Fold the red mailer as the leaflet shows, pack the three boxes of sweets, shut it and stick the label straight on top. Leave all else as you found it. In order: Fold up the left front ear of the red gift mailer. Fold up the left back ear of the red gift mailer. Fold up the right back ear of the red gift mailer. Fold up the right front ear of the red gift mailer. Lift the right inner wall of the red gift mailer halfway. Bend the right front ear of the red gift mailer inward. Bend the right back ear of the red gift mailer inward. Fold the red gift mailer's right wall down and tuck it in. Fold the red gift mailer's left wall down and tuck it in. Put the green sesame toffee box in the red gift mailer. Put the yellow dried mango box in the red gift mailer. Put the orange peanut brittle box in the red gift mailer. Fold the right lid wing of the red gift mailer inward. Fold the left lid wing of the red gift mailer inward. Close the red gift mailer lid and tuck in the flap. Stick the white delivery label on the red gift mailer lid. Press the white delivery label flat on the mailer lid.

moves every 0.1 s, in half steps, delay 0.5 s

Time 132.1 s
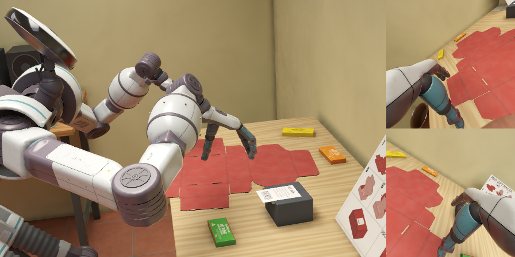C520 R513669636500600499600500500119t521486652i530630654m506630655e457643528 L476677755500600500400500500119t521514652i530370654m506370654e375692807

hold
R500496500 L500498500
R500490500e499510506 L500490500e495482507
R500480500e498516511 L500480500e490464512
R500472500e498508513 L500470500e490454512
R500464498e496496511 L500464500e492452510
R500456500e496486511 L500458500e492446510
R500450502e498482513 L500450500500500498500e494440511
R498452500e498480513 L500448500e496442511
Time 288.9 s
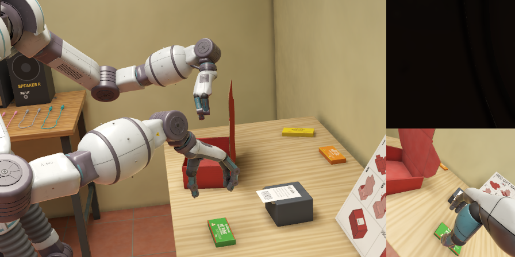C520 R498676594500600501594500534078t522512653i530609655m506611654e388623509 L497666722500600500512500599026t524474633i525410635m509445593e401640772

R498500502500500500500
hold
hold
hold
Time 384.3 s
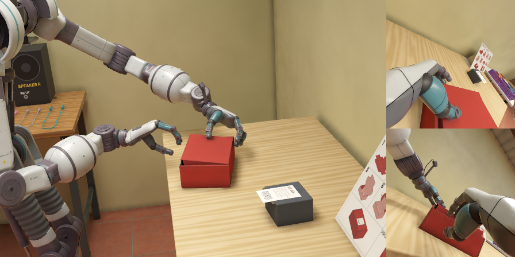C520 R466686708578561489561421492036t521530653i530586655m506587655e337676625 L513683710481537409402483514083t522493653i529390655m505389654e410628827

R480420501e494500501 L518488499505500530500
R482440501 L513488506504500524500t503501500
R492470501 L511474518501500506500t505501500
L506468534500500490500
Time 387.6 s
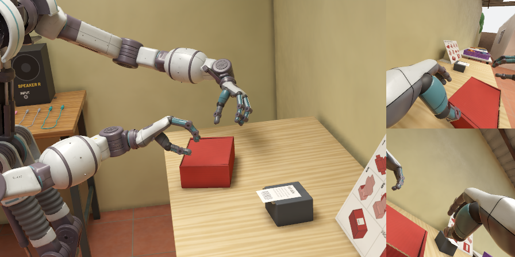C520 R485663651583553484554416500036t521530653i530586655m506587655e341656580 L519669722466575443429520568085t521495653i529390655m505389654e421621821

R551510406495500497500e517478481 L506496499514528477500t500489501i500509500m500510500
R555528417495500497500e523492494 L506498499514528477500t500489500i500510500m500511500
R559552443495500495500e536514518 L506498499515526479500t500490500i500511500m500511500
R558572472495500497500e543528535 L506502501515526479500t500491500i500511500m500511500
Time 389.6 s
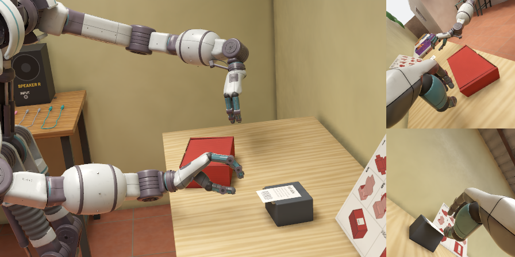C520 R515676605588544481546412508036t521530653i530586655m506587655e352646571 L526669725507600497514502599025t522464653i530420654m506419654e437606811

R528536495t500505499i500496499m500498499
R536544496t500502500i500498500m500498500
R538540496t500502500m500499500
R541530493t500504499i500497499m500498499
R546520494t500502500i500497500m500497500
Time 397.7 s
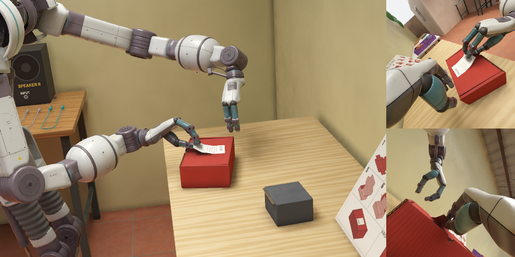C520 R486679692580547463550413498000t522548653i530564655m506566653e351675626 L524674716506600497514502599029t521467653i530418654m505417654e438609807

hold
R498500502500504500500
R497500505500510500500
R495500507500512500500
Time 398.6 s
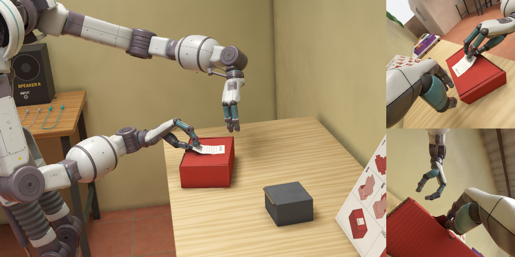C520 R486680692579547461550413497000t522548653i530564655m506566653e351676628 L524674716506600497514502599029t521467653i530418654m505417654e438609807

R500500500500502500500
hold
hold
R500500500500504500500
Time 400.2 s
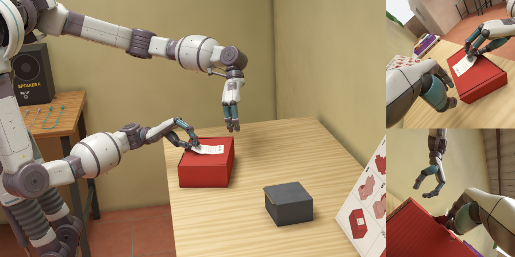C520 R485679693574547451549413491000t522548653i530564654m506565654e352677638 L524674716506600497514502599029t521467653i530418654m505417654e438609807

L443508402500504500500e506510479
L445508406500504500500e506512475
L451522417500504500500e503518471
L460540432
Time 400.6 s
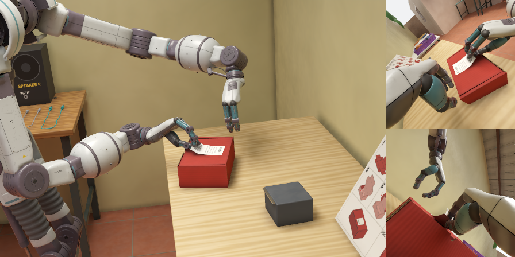C520 R485679693574547451549413491000t523548653i530565654m506564653e352677638 L524674716506600497514502599029t521467653i530418654m505417654e438609807

L477538461
L494528487
L498520500
Rt501507498i500496499m500497498
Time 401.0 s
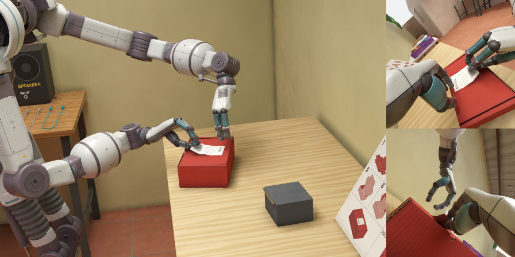C520 R485679693574547451549413491000t523548653i530565654m506564653e352677638 L513675698507600497516501599029t521467653i530418654m505417654e439611803

R502500500t500502499i500499499m500499499 Lt500498500i500501500m500501500
R504496497t500499500i500500499m500501500 Lt501495499i500503499m500502499
R504494497i500501500 Lt501493499i500504499
R504494499t500499500m500501500
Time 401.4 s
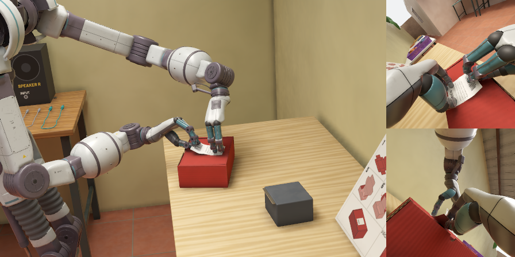C520 R485679693574547451549413491000t523548653i530565654m506564653e352677638 L508681689507600498517501599029t522467653i530418654m505417654e439615798

R504494499t499499500i500501500m500502500
R504494499t499497500i500503500m500504500
R496494503t499492500i500509500m500509501
R487496504t498489500i500510500m500509501
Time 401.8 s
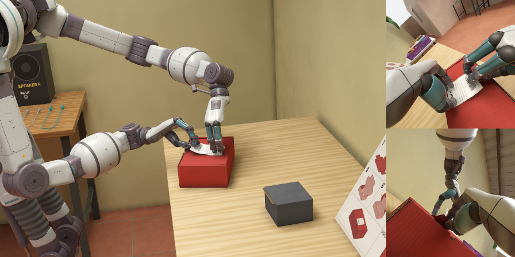C520 R485679693574547451549413491000t523548653i530566654m506565653e352677638 L507681688507600498517501599029t521467653i530418654m505418654e439615798

R481498507t497490500m500507501e491500495
R477496508t496493500 Lt500500501
R460496515t495494500 Li500499501
R447498519m500501500 Lt498504501i500498501
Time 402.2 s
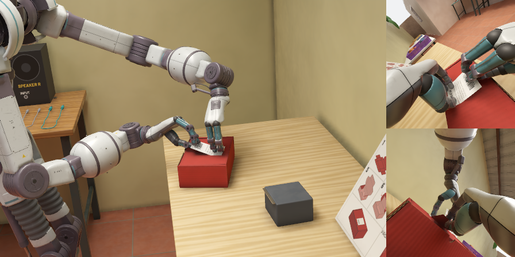C520 R485678693574547451549413491001t523546653i530567654m506567653e352677638 L507681689507600499517500599025t520465652i530422653m506419653e439615798

R460498517t495497499 Li500497501m500500501
R487500506t498499500 Lt497506502
Rt501504500 Li500496501m500499501
Rt502506500 Lt498507502
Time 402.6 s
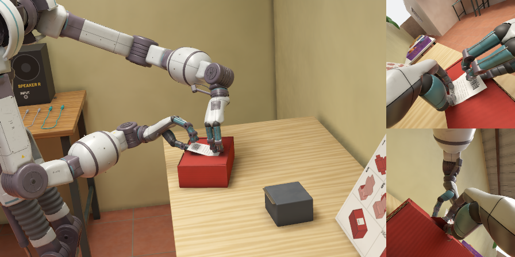C520 R482678693574547451549413491021t524535653i530577654m506576654e350677637 L507682688506600498517501599017t523458651i530423653m505419653e439615797

Rt502506500 Lt497508502i500496501
hold
hold
Lt497509502
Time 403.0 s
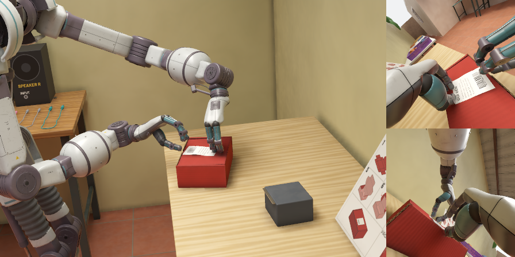C520 R474677697574547451549413491025t519532653i530577654m506577654e345678638 L507682688506600497517502599016t524457651i530423653m505419654e438616797

hold
hold
hold
hold
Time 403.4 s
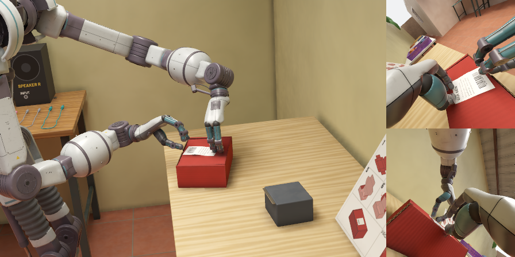C520 R475678696574547451549413491018t521539653i530577654m506577654e345678638 L507682688506600498517501599016t524457651i530423653m505418654e438616798

R504502499
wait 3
R500500464
R497498425 L501514504498502500500
R496496407e480488420 L496498503500508500500i500496501
R497496409e482486422 L490484502500514500500
R508498417e491484435 L476484500498516500500
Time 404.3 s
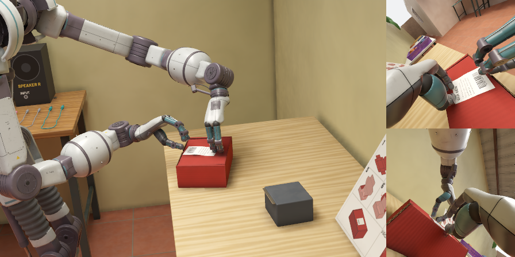C520 R475678696574547451549413491018t521539653i530577654m506577654e345678638 L507682688506600498517501599016t524457651i530423653m505418654e438616798

R515504433 L464494500500514500500t500502500i500499500m500499500
R512514461 L471512499500508500500t500501500
R502524487 L490524500
R500520500 L502520502500496502500
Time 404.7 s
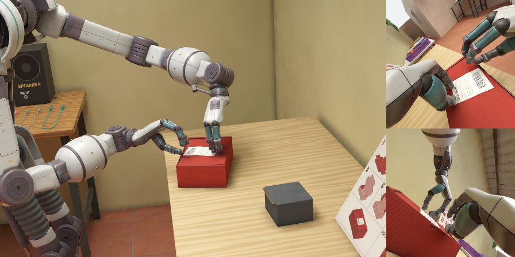C520 R474677681574547451549413491018t521539653i530577654m506577654e342677627 L506681688506600497521501598024t522463653i530419654m505418654e439616798

L511506502500492500500
Rt501497501 L513506504500490500500
R500506500t501496501 L511506506500488500500
L511506506500488500500t498502501
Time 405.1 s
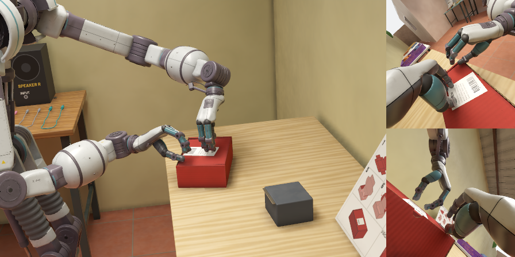C520 R476678669574547452549413491018t521539653i530577654m506577654e341674616 L501680688507600496529502596028t521466653i530418654m505418655e438615799

Rt501494501 L513506506498490500500t498503501
Rt501494502 L513506506498490500500t498504501
Rt501493502 L511508506500490500500t497505501
Rt501492502 L509508505
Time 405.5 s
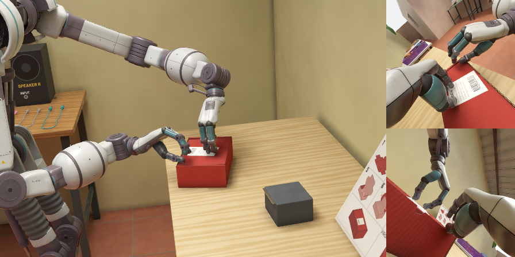C520 R476679669574547451549413491015t521542652i530577654m506577654e340674617 L502681689507600497523501597026t523464653i530418654m505417655e437616799

Rt501492502 Lt497506501e501496504
Lt497507501
Rt501491502 Lt496507501
Lt496507501
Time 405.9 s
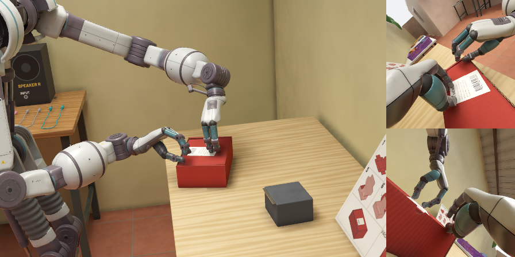C520 R476679669574547451549413490015t521542653i530577654m506577654e340674617 L504681689506600497515502599025t523463653i530418654m505417655e437616801

Rt501490501 Lt496507501
hold
Lt497507501
Rt500489502
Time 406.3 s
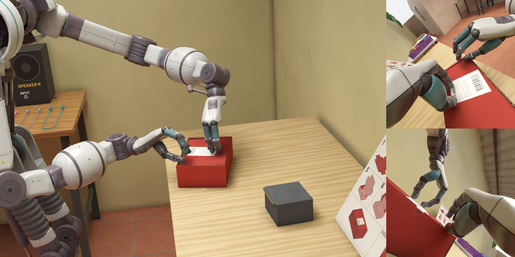C520 R476679669574547451549413490016t521541653i530577654m506577654e340674617 L505681689507600498513501599027t522465653i530418654m505417655e437615801

hold
Rt500488502 L503506504
L500498502498508502500
L494490499499518504500
Rt501488502 L485490493501522504500t501501501
Rt501487502 L478498490501522504500t502496500
R500510500t502488502 L482510491501514504500t502495499
L493514497t502496499
R500512500 L500518500
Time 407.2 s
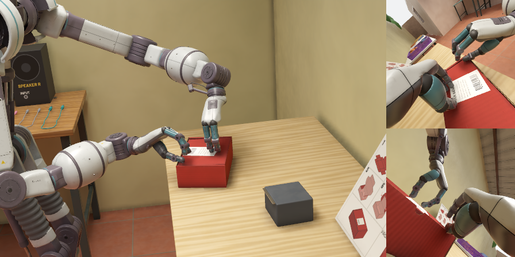C520 R476679669574547451549413490016t521540653i530577654m506577654e340674617 L504681690506600497517502598033t519471654i530418654m505417655e437615801

L502518502
Rt502487502
R500512500
L504518501498496500500
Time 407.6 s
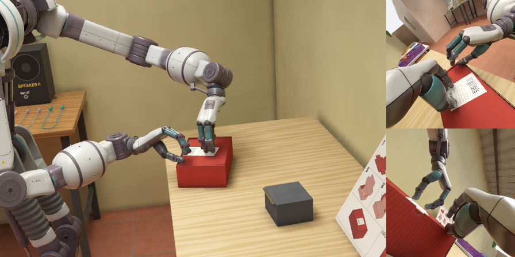C520 R476679669574547451549413490017t521539653i530577654m506577654e340674617 L500681688503600497530502595030t520468654i530418654m505417655e438616798

L507518505498490500500
R502512502 L507518507498488502500
Rt502485503 L506516509498490502500
L506516509498490500500
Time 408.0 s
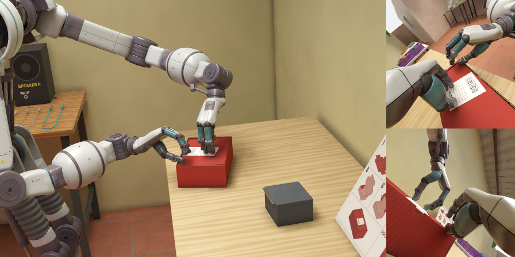C520 R476679669574547451549413490017t521540653i530577654m506577654e340674617 L500681688503600498529501596028t521466653i530418654m505417655e438616797

Rt502484503 L508516509498490500500t501505502
L508516509498490500500
Rt502483502 L508516509498490500500t500508502i500500501
L505516507498492500500t500510503
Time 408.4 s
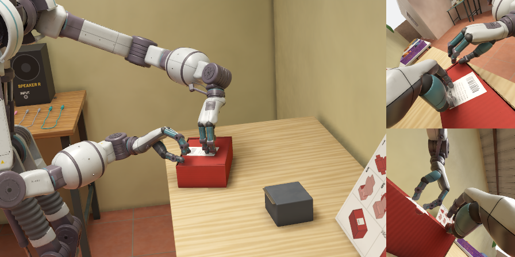C520 R476679669574547451549413490016t521541653i530577654m506577654e340674617 L501682689503600499523501597026t521464652i530418654m505417655e438616798

Lt499512503
Rt502483502 Lt499513502
Lt499514502i500499500
Rt502483502 Lt499516502
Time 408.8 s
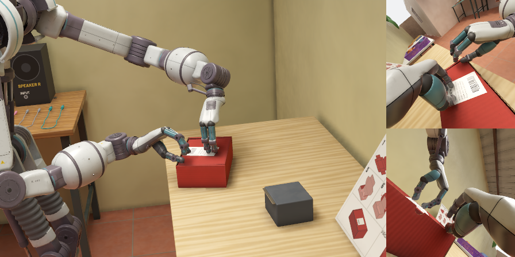C520 R476679669574547451549413490016t521540653i530577654m506577654e340674617 L502682690503600498516501599022t522460652i530418654m505417655e437616800

Lt499516502
Rt502482502 Lt499516502
Lt499516502
hold
Rt502482503
L503514506t498514503
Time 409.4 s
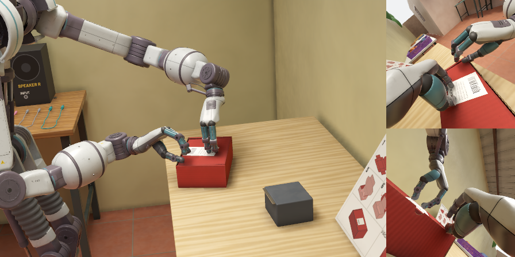C520 R476679669574547451549413490017t521540653i530577654m506577654e340674617 L502681690503600498514502599024t522462652i530418655m505417655e436616801

L503498495506502499500e511484496
L503482481512502498500t498512502
L503478457514502498500t500502500
L500490443514502500500t501491499
L499512460510502500500t501489498
L502524486t501491498
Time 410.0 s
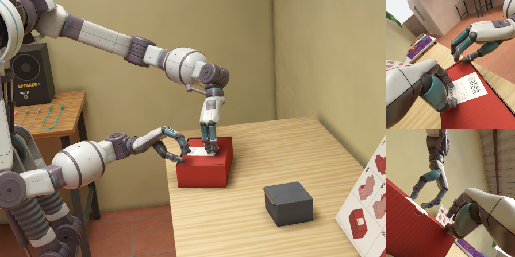C520 R476679669574547451549413490018t521539653i530577654m506577654e340674617 L502681690503600498514501599030t522467653i530418655m505417655e437616801

Rt503483502 L503520508
L503508516
L503506516t500499500
L502506514
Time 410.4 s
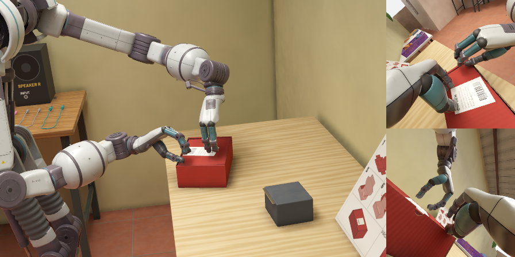C520 R476679670574547451549413491018t520538654i530577654m506577654e340674617 L502678683505600508515491598038t520476655i530418655m505417655e442612793

L504506513
L505506515i500501499
Rt503484501 L504506511
hold
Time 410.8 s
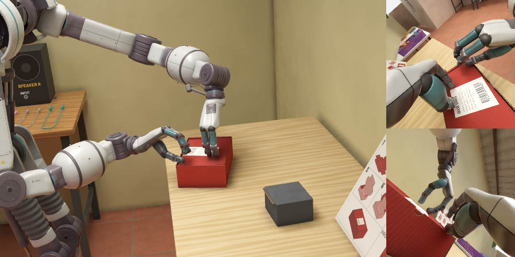C520 R476679669574547451549413490019t521538654i530577654m506577654e340674617 L502681682505599510516489598029t522467653i530417655m505417655e442612792

Li500501500
hold
hold
Rt503484503
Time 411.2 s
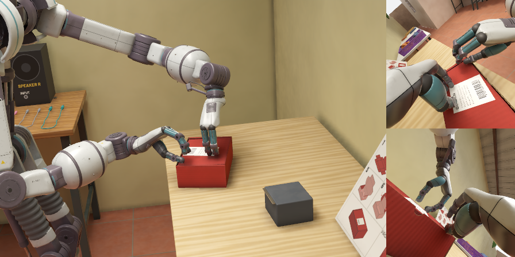C520 R476679669574547451549413490019t521538654i530577654m506577654e340674617 L503681685505599509516490598029t522466653i530417655m505417655e442612794

hold
Li500500501
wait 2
L494494511496506499500
L486484525490512500500
L480486536487512498500
L475498541488512500500e474504551
L472512537490512500500
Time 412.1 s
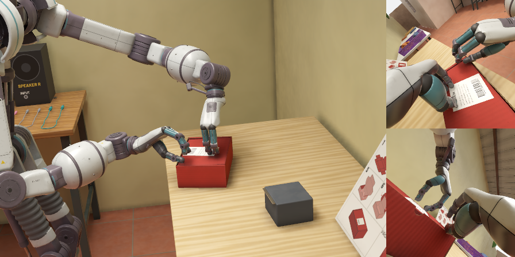C520 R476679669574547451549413490018t521538653i530577654m506577654e340674617 L503681685505599509516490598028t522466653i530419655m505417655e442612794

L477516532492510501500
L487522518494506503500
L497524507
L502516500
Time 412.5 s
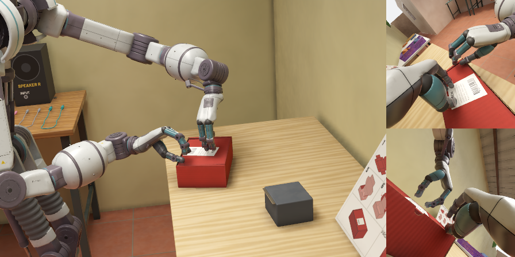C520 R476679669574547451549413490018t521539653i530577654m506577654e340674617 L500678690506600503522495597028t522466653i530418655m505417655e439613801

L498512500
L483512505500500500500
L467510510i500500499
L457510511i500499499
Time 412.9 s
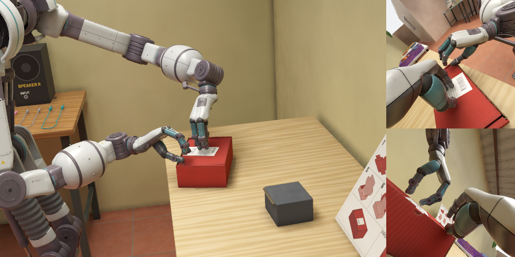C520 R476679669574547451549413490018t521539653i530577654m506577654e340674616 L495681696506600496529502596028t522466653i530418655m505417655e434615808

L457510507
L468508489t504501501i500499500
L483508471
L506508466t505500501e514502475
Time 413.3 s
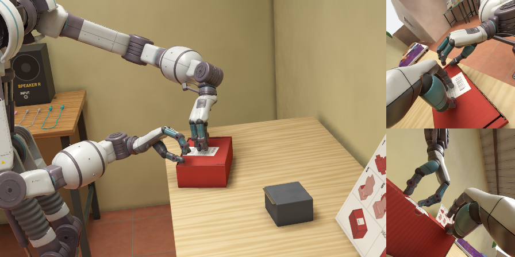C520 R476679669574547451549413490018t521539653i530577654m506577654e340674617 L494682696507600496529502596028t520466653i530419655m505417655e433616809

Rt503483502 L528508473t504497500
L541510479t501494499
L546510482t498493498
L546510486t496495499
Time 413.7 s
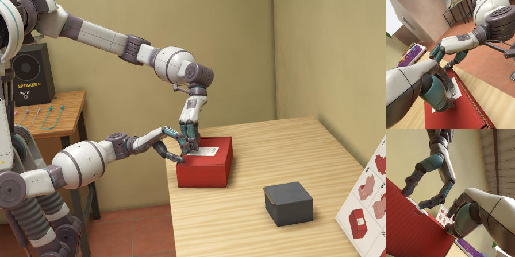C520 R476679669574547451549413490018t521539653i530577654m506577654e340674617 L485682697507600496529501596029t519467653i530418654m505417655e429617814

L546510486t495498499
L547510488t494500500
L545510488t493502500
L531510493t493503501
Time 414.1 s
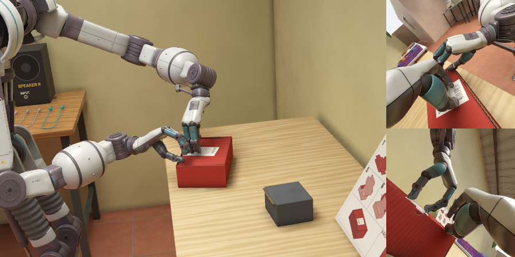C520 R476679669574547451549413490018t521539653i530577654m506577654e340674617 L489682692506600497529501596031t526468654i530417654m505417655e433616808

Rt502482502 L513510496t493505501
Lt494505501
Lt494506501
Lt495506501
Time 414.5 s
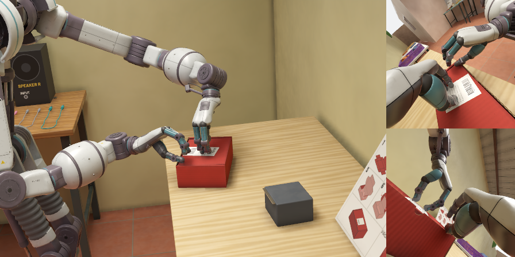C520 R476679669574547451549413490018t522539653i530577654m506577654e340674617 L498682689506600497529501596024t526462652i530417654m505417655e437616800

Lt496507501
Lt496507501
Lt497508501
hold
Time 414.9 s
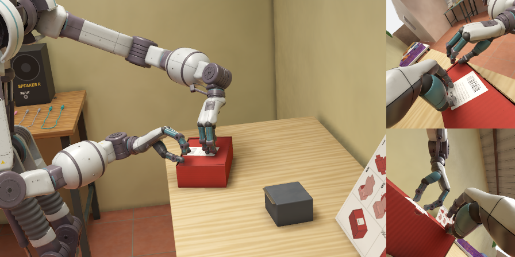C520 R476679669574547451549413490018t521539653i530577654m506577654e340674617 L502681687506600497529501596025t522462652i530417654m505417655e438616797

Lt498508501
R498508500t502480502i500503500m500503500 L505506505t499510501i500498500m500498500
R490478502t502476502i500506500m500506500 L510476525500498500500t499514501i500495500m500494500e500482522
R479444506t502472501i500509500m500509500 L516446548500496500500t500518501i500491500m500491500e499466543
R461424509t501474499i500510500m500510500 L521436574498492500500t502511500i500490500m500490500e489464557
R445424510t499495498i500511500m500511500 L520454594498490502500t503506500i500489501m500490500e480472562
R441428508t498506499i500510500m500510500 L522466604500490502500t502501500
R448434507t498510499e477498496 L526466603500490502500t501499500i500496500
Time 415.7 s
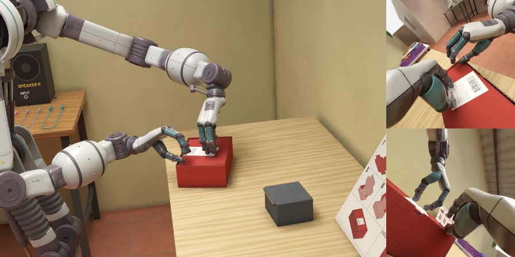C520 R476678669574547451549413490020t522537653i530578654m506578654e340674617 L502681688507600497529501596030t519467653i530417654m505417655e438616798

R470460505t499507500 L528468601500490502500
R490490502 L526472593500490500500
L514486558
L504496522
